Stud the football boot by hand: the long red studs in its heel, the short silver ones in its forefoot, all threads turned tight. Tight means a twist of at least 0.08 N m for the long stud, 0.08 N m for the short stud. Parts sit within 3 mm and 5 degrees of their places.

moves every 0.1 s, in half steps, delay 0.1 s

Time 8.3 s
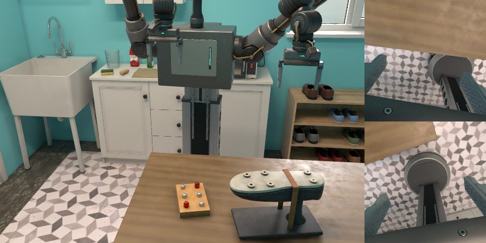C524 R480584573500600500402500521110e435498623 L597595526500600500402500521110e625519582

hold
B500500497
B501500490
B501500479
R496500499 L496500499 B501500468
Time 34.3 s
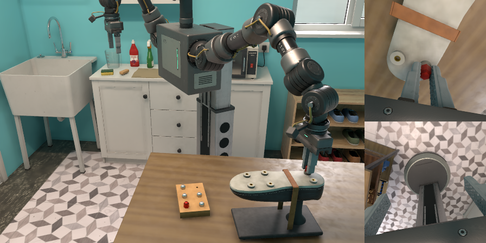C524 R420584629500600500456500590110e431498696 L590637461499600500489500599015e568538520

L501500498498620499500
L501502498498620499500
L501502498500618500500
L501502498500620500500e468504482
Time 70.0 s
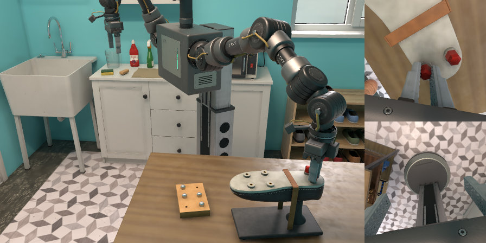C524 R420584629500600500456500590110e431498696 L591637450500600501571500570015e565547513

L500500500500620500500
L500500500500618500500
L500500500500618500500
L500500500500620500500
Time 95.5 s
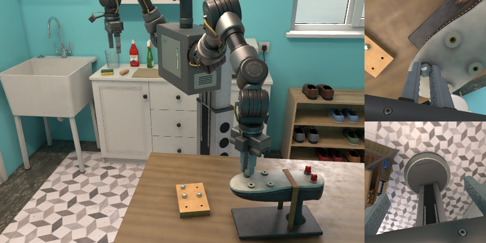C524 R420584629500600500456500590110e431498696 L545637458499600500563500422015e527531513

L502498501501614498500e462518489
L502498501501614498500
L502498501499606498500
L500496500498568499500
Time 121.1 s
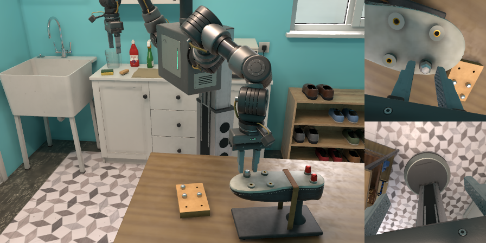C524 R420584629500600500456500590110e431498696 L545635458500600500401500487030e513539509

L472468519500394500500e491454531
L456488529500392500500
L447510535500392500500
L442526538500390500500
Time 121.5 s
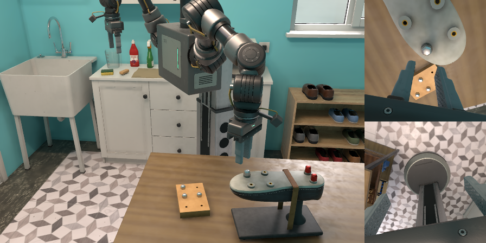C524 R420584629500600500456500590110e431498696 L541627460500600500435500424030e513530515

L442530538500392500500e503468526
L443528538500392500500e525466524
L443528538500390500500e541470518
L446532537500392500500e564484508
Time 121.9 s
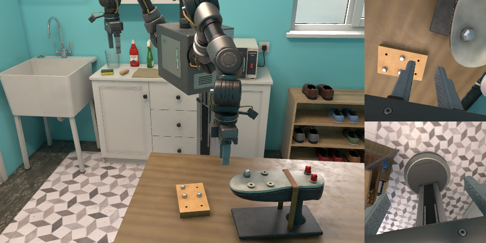C524 R420584629500600500456500590110e431498696 L528634470500600500520500402030e513523521

L447540535500390500500e587502493
L454546531500392500500e598528476
L459554526500392500500e581546465
L469562520500390500500
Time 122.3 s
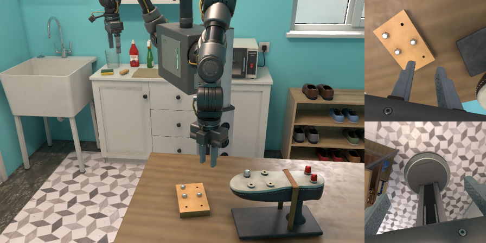C524 R420584630500600500456500590110e431498696 L516642477499600500584500447030e530523519

L479568515502390499500
L485566510501400498500
L492558506500414500500
L499544504500432500500
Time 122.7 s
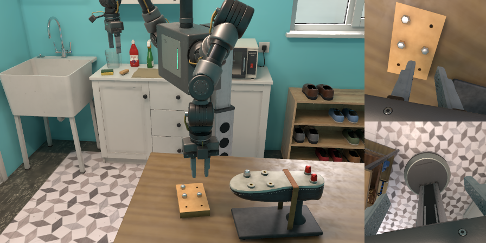C524 R420584629500600500456500590110e431498696 L511656480500600500598500522030e537536511

L502532501500450500500
L500520500500468500500
hold
hold
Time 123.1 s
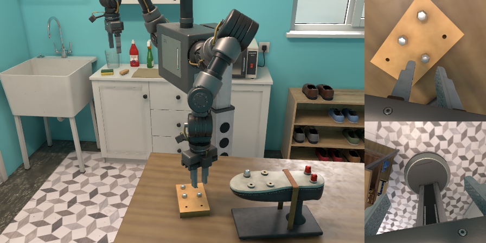C524 R420584629500600500456500590110e431498696 L511663481500600500581500558030e539543507

L500500500
hold
L502508501e494502498
L499524502
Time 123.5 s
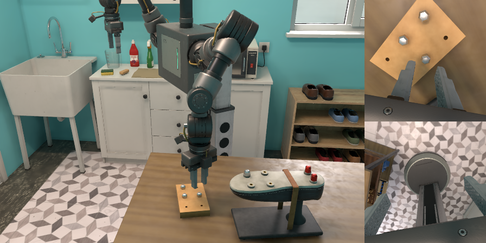C524 R420584629500600500456500590110e431498696 L511664481500600500581500559030e539544507

L499536502
L500540500
L502536501
L502528501
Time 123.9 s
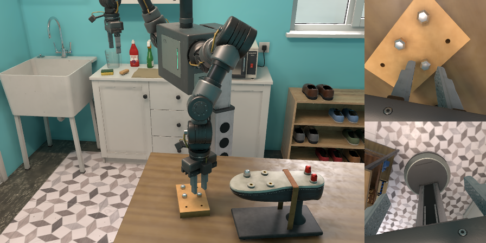C524 R420584629500600500456500590110e431498696 L511670481500600500581500559030e538549504

L500516500
hold
hold
L499500502498500499480
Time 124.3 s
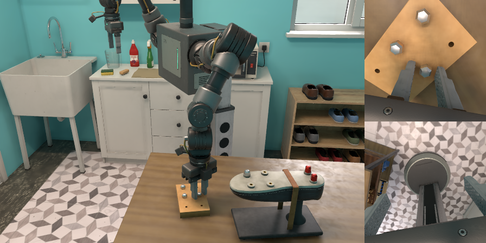C524 R420584629500600500456500590110e431498696 L511674481500600500581500559030e538552503

hold
hold
hold
hold
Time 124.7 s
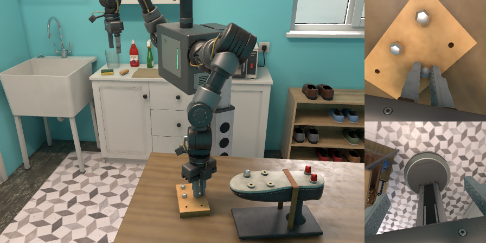C524 R420584629500600500456500590110e431498696 L511674481500600499581500559015e538552503

L500498500500500500495
L500498500500500500504
L500500500
hold
L500498500500496500500
L500488500499476502500
L500476500499452502500
L499460502500426500500e520480512
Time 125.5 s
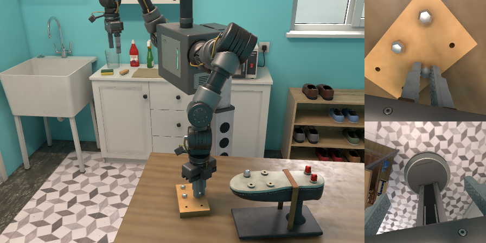C524 R420584629500600500456500590110e431498696 L511674481500600499576500564015e539552503

L501444502502408501500e524470517
L502414499502396501500e529450529
L506392493500394500500
L520382481501392498500
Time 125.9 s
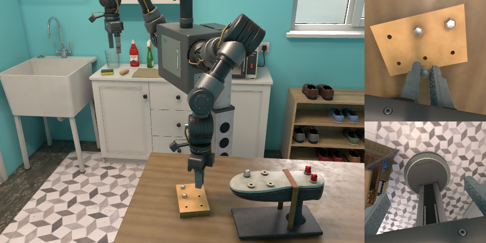C524 R420584629500600500456500590110e431498696 L511664481499600500532501595015e545545507

L536390467502392501500
L555410447502392501500
L570426430502390501500e524484519
L576440424502390499500
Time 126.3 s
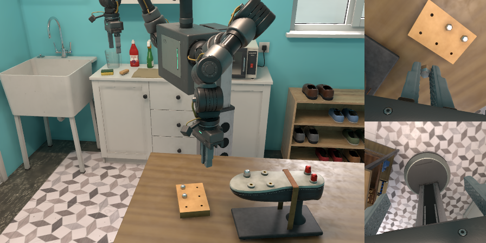C524 R420584630500600500456500590110e431498696 L518638474499600499446500584015e554535515

L579444420501390498500
L578446422498394499500
L576452422498394499500
L567478434500406500500
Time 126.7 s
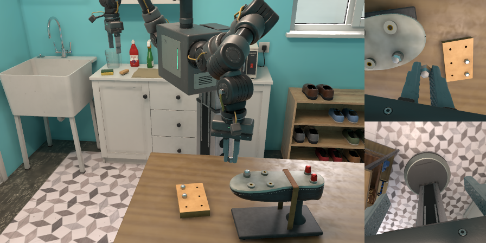C524 R420584629500600500456500590110e431498696 L534626457499600500402499519015e555536515

L552508448501424498500
L530530467501442498500
L512536487500460500500
L502522499498480499500
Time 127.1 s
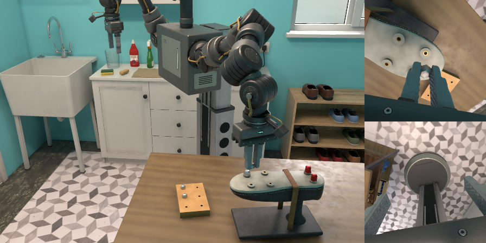C524 R420584629500600500456500590110e431498696 L546625446500600500408500460015e551544509

hold
L499498502
L498500501500500500500
hold
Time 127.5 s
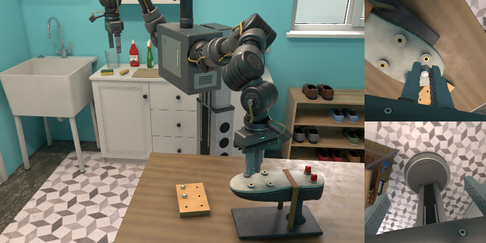C524 R420584630500600500456500590110e431498696 L546628445500600499412500452015e553547509

L500504500
L501512498
L499522498
L499526498
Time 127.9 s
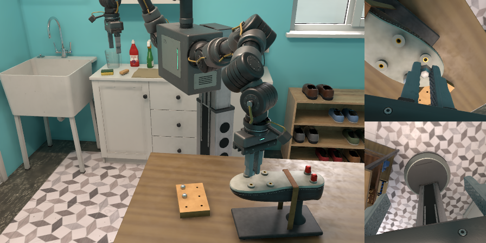C524 R420584629500600500456500590110e431498696 L546630445500600500412500452015e553548508

L498526499
L498522499
L498514499
L500508500
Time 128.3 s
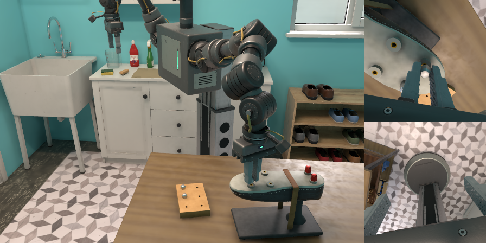C524 R420584629500600500456500590110e431498696 L545635445500600500412500452015e554551507

L499506502
L499504502
L498504499
L498502499
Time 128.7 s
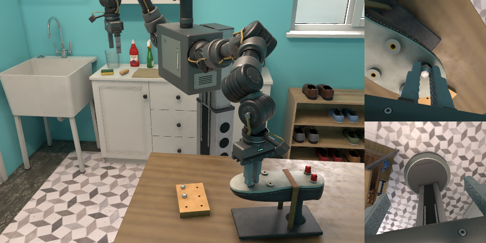C524 R420584629500600500455500590110e431498696 L546637445501600500412500452015e554552507

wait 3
L498504499
hold
hold
L498504499502546501500
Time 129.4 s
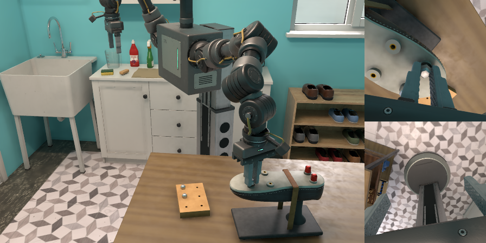C524 R420584630500600500456500590110e431498696 L546637445500600500412500452015e554552507

L498504499502594501500
L496504499500612500500
L498504499500616500500
L498504501500616500500
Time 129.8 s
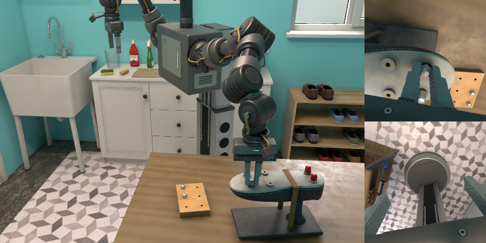C524 R420584630500600500456500590110e431498696 L546637445500600500401500514015e552549507

L498504501500616500500
L498504501500616500500
L498504501500614500500
L499504502500616500500
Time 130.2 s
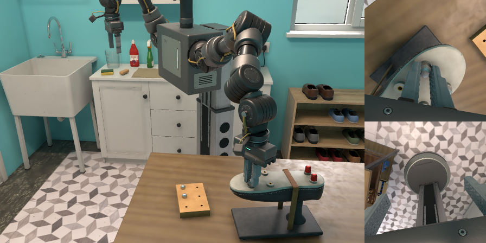C524 R420584630500600500456500590110e431498696 L545637445500600499445500584015e549544509

L499504502500616500500
L500504500501616498500
L500504500501614498500e467486499
L500504500500614500500
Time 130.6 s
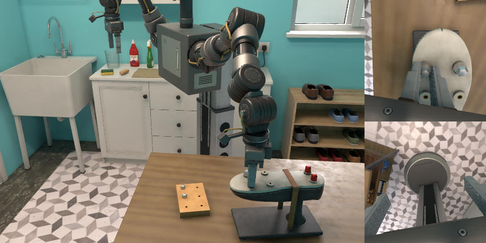C524 R420584630500600500456500590110e431498696 L545637445500600500527500596015e545541509

L500504500500614500500
L500504500501614498500
L501504498500614500500
L501504498500614500500
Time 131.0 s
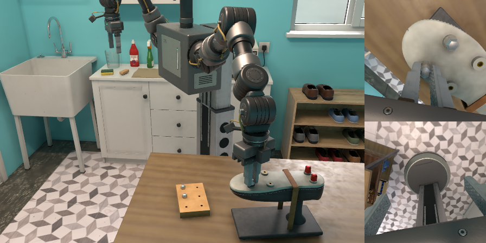C524 R420584630500600500456500590110e431498696 L546637445500600500590500544015e539539509

L501504498500614500500
L501504498500614500500
L501504498498614499500
L501504498500614500500e470514489
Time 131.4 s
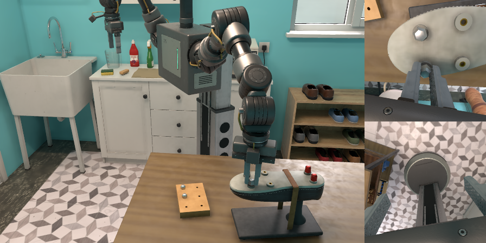C524 R420584630500600500456500590110e431498696 L546637445500600500593500462015e534539508

L499504498500616500500
L499502498500614500500
L499502498500614500500
L499500498500614500500
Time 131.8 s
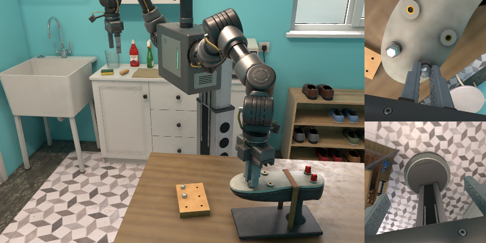C524 R420584629500600500456500590110e431498696 L546637445500600500533500405015e528542507

L499500498500606500500
L499500498500568500500
hold
hold
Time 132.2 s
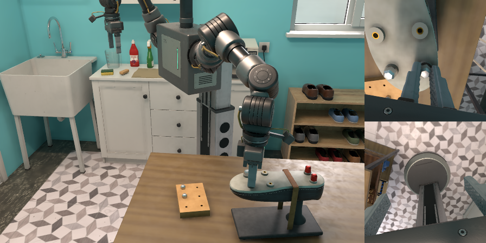C524 R420584629500600500456500590110e431498696 L546637445500600501472501404015e525545505

L498500499500500500500
hold
L498500499500500500510
L498500499500500500509
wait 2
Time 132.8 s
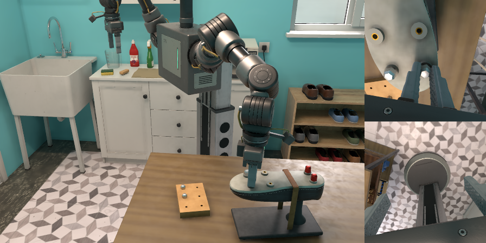C524 R420584629500600500456500590110e431498696 L546637445500600500471500404020e525545505

L500500500500492500500
L500500500500452500500
L499502502500412500500
L499502502498392499500
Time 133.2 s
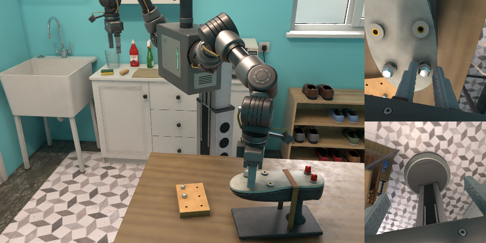C524 R420584629500600500456500590110e431498696 L545637445500600501486501401024e526545505

L499500502498386499500
L500498500500388500500
L500498500500388500500e519490507
L500500500500388500500
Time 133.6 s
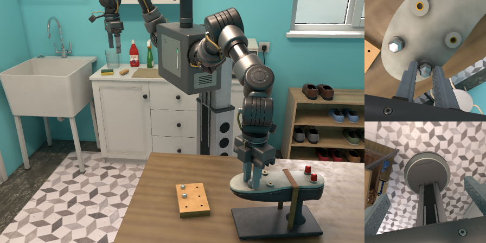C524 R420584629500600500456500590110e431498696 L545637445500600500554500416024e530541507

L500500500500388500500
L499500502500388500500
L499498502501390498500
L500498500501388498500
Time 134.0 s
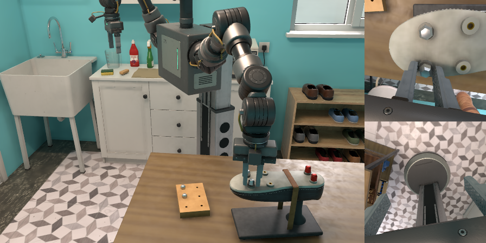C524 R420584629500600500456500590110e431498696 L545637445499600500600501494024e535539509

L500500500500388500500
L500500500500386500500
L500500500500386500500e518504501
L500500500500388500500
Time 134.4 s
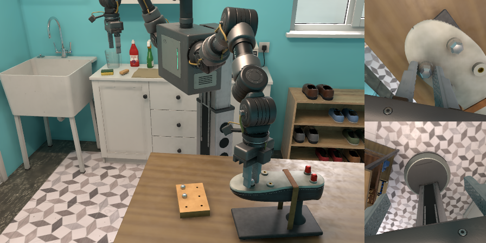C524 R420584629500600500456500590110e431498696 L545637445500600500571500570024e541539509

L499500502501390498500
L500498500500388500500
L500500500500388500500
L500500500502386501500
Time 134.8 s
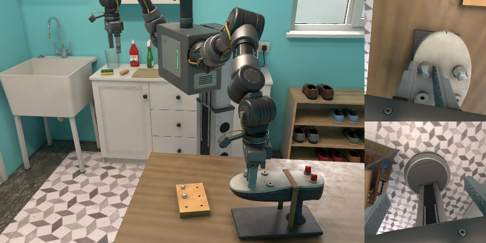C524 R420584629500600500456500590110e431498696 L545637445500600500496500600024e546541509

L502500501502394501486
L500498500500436500500
L499500502500476500500
hold
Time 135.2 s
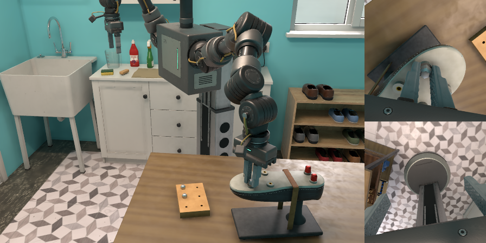C524 R420584629500600500456500590110e431498696 L545637445499600500434499575015e550545508

L500500500500508500500
L500500500500550500495
L500500500498594499504
L500500500498616499500e470476502
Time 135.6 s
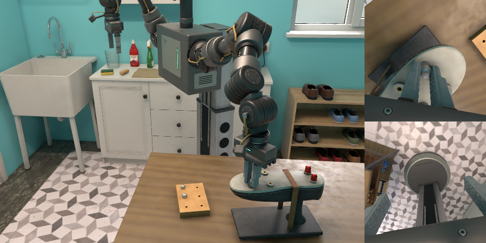C524 R420584629500600500456500590110e431498696 L545637445499600500442499582015e549545508

L500500500499622498500
L500500500499618498500
L501500498500620500500
L501500498500620500500
